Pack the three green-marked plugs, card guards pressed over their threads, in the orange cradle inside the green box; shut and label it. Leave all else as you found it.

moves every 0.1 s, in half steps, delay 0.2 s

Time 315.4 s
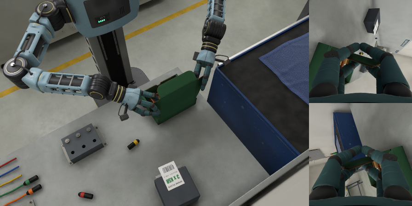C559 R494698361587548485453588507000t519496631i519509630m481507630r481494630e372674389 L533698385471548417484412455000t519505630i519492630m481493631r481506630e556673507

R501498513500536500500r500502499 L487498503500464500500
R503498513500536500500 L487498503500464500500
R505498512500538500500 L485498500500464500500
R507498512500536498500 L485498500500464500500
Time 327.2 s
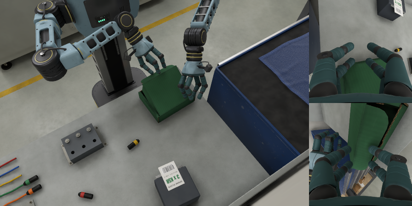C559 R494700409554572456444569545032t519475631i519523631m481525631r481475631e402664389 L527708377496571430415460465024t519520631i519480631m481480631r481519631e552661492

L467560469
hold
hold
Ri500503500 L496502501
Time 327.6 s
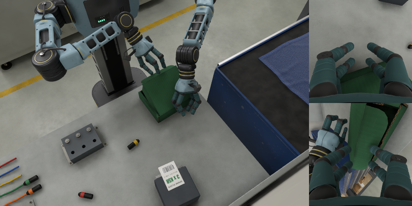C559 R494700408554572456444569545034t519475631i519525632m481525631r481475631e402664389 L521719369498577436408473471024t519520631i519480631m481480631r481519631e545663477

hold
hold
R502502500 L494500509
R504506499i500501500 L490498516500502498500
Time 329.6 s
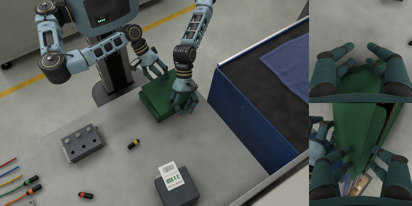C559 R496713406546579460440561552037t519475631i519528632m481525631r481474631e405670389 L519719371498577436408474472024t519520631i519480631m481480631r481520631e545664478

R498508518525532523500i500498500r500502500
R494512517524522520500i500501500
R493516513519512515500i500501500
R494518509514504510500r500503499
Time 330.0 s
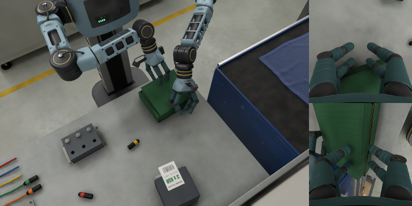C559 R497715408524591467447541574034t519474631i519524631m481525631r481474631e414670393 L520720371498577436408474472024t519520631i519480631m481480631r481520631e545664478

R497520505
R497522503t500501501
R497518503r500504499
R498512501
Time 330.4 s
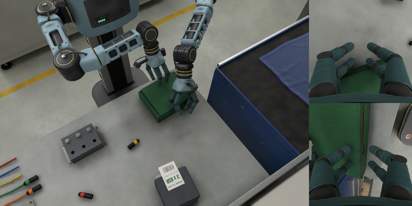C559 R496718409518595474447532579034t519474631i519525631m481525631r481474631e416671394 L519720371498577436408474472024t519520631i519480631m481480631r481520631e545664478

R498508501t500502500r500501500
Rr500499501
R498502501502500500500
Rt500503499
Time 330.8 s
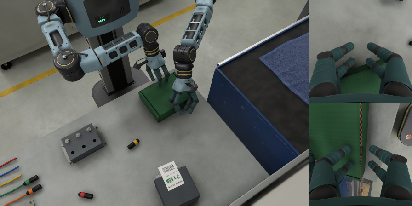C559 R496720410518595474447532579035t519474632i519525631m481525631r481476630e416673394 L519719371498577436408474472024t519520631i519480631m481480631r481520631e545664478

Rr500499500
Rr500498500
R499488498t500497500i500504500m500504500r500494501 L503490503t500511500i500489500m500488500r500513500
R499464498498500500500r500493501 L511474507t500523500i500477500m500476500r500529499
R498448477495502497500t500496500r500496500 L520454509t500532500i500467500m500467500r500541498
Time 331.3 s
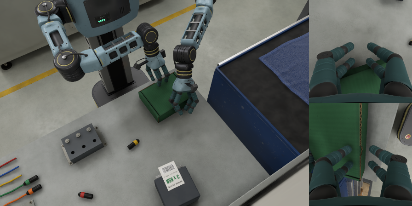C559 R496720410517595474447531579033t519475631i519525631m481525631r481476631e416673394 L519719371498577436408474472024t519520631i519480631m481480631r481520631e545664478

R498450444485504492500r500499500 L528434513t500527499i500471499m500472500r500529499
R496460408479504486500 L533424523503498503500m500482499r500514499
R496472386473506485500 L538426538513496507500r500503500
R494478377471506484500 L541432558525492515500
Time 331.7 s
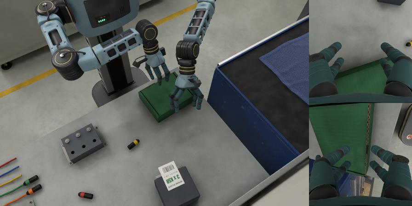C559 R496713406519594471448534578041t519471631i519528631m481528631r481470631e415670393 L523713372498577436408474472085t519552632i519450632m481451632r481555631e547661480

R496480375469506482500 L542442579536490521500i500499500
R495480373468506482500 L542446595545488526500
R495482373468506482500e462492488 L543450601548488529500e506472526
R495480373468506482500 L542452603552486530500
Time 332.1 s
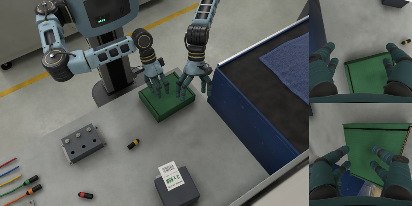C559 R496709385526586456455550573041t519471631i519529631m481529631r481470632e408667390 L530702381495583445411472465100t519558631i519442631m481443631r481558631e549657486

R495482373469506482500 L542452603552486530500
R495482373469506482500 L535470589545488526500
R495482373469506482500 L524500562533492517500
R495482373468508482500 L512520534518496509500
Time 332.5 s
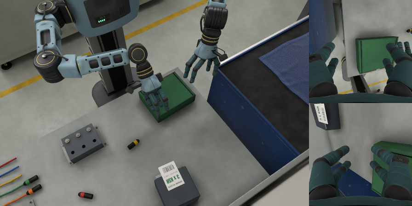C559 R496706366531576443462565565041t519471631i519529631m481529631r481470632e402666389 L536695396485593466418469452100t519558631i519442631m481442631r481558631e551653492

R495482373468508482500 L502520515
R495484381469506484500 L499510506
R495486398475504485500 L497502503502500500500
R496488427480504489500
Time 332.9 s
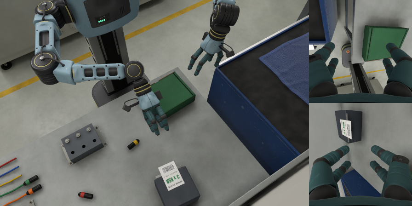C559 R495702341536559428473581553041t519471631i519529631m481529631r481470632e399668388 L540695407477596482423470443100t519558631i519442631m481442631r481558631e551653493

hold
hold
R498498500
hold
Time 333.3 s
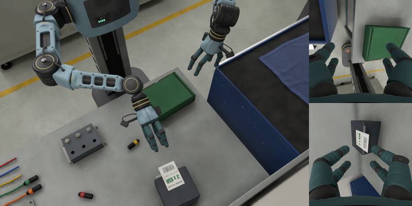C559 R495700326537548420480588543041t519471631i519529631m481529631r481470632e400670388 L540695407477596482424471443100t519558631i519442631m481442631r481558631e551653493

hold
R502514492t500505500i500495500m500495500r500506500
R506528483
R513546472500498500500t500505500i500495500m500495500
R517556465t500507498i500488497m500488497r500512497
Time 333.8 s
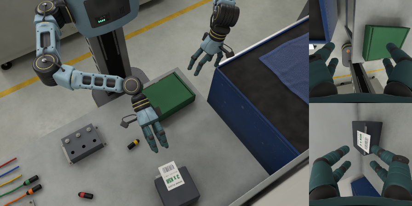C559 R495701326538547420480588542040t519472631i519528631m481528631r481472632e400671388 L540695407477596482424471443100t519558631i519442631m481442631r481558631e551653493

R515556465t500501500i500499500m500498500r500502500
R513546466m500501500r500499500
R511530472m500504501
R509516473
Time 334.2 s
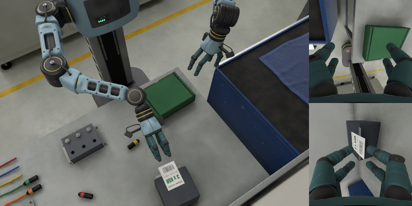C559 R498709320538547420480588542024t519479630i519519630m481519630r481481630e405675390 L540695407477596482424471443100t519558631i519442631m481442631r481558631e551653493

R507508479
R506504485
R502502492
hold
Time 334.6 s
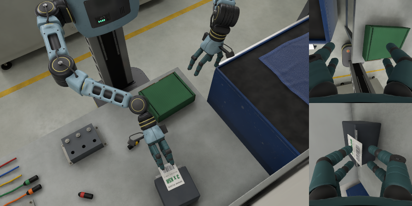C559 R500714315538547420480588542030t519477631i519523631m481523631r481477631e410677392 L540695407477596482424471443100t519558631i519442631m481442631r481558631e551653493

R498498500
hold
hold
hold
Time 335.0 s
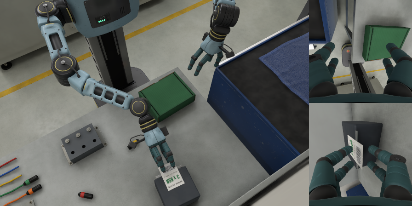C559 R501714313538547420480588542030t519477631i519523631m481523631r481477631e412677392 L540695407477596482424471443100t519558631i519442631m481442631r481558631e551653493

hold
hold
R495498503
hold
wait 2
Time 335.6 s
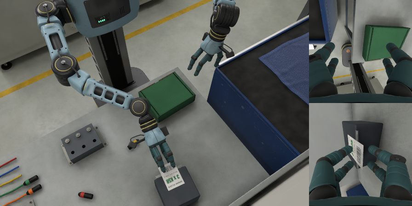C559 R501714313538547420480588542030t519477631i519523631m481523631r481477631e412677392 L540695407476596482424471443100t519558631i519442631m481442631r481558631e551653493

R498498501t500505500i500495500m500495500r500505500
hold
Rt500505500i500495500m500495500r500505500
Rt500505500i500495500m500495500r500505500
Rt500505500i500495500m500495500r500505500
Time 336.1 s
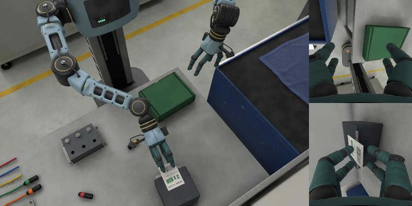C559 R501714313538547420480588542023t519481631i519520631m481520631r481480631e412677392 L540695407477596482424471443100t519558631i519442631m481442631r481558631e551653493

Rt500505500i500495500m500495500r500505500
Rt500505500i500495500m500495500r500505500
Rt500505500i500495500m500495500r500505500
Rt500505500i500495500m500495500r500505500
